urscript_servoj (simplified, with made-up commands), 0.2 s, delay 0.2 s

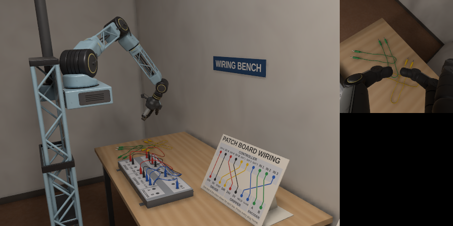R joints -55 67 -29 96 -99 -60 107, 535 488 219, -33 43 -84, 71 70 8, 16, tips 0 -21 158, 30 122 159, 0 19 160, -30 124 157. Torso joints 824. Base. Camera -149 -1488 765, 39 89 -24, 91 -41 -5
servoj([-0.9523, 1.1666, -0.5100, 1.6752, -1.7242, -1.0521, 1.8736])
rq_move(228)
set_thumb([0.000, -0.021, 0.158])
set_index([0.030, 0.122, 0.159])
set_middle([0.000, 0.019, 0.160])
set_ring([-0.030, 0.124, 0.157])
set_torso([0.824])
set_base([0.000, 0.000, 0.0000])

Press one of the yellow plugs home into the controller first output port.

servoj([-0.8380, 1.3038, -0.3437, 1.5529, -1.3913, -1.0150, 1.8792])
set_thumb([0.000, -0.020, 0.158])
set_index([0.030, 0.125, 0.156])
set_middle([0.000, 0.019, 0.161])
set_ring([-0.030, 0.125, 0.157])
set_base([0.000, 0.000, -0.0002])
